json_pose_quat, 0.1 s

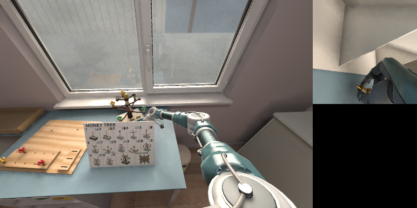R 604 -153 932, 44 29 -85, -46 88 6, 1, tips 15 35 124, 16 59 125, 6 44 65, -10 41 58, -21 41 53. Base. Head -30 40. Camera 128 -47 1616, 66 -38 -64, -50 -87 0
{"arm": {"position": [0.604, -0.153, 0.932], "rotation": [0.257, -0.221, 0.936, 0.093], "gripper": 0.001, "thumb": [0.015, 0.035, 0.124], "index": [0.016, 0.059, 0.125], "middle": [0.006, 0.044, 0.065], "ring": [-0.010, 0.041, 0.058], "little": [-0.021, 0.041, 0.053]}, "base": [0.000, 0.000, 0.000], "head": [-0.524, 0.697]}

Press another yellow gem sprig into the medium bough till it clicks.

{"arm": {"rotation": [0.257, -0.222, 0.936, 0.094], "gripper": 0.000, "thumb": [0.017, 0.049, 0.119], "index": [0.018, 0.045, 0.120], "middle": [0.006, 0.045, 0.063], "ring": [-0.011, 0.041, 0.056], "little": [-0.021, 0.041, 0.052]}}
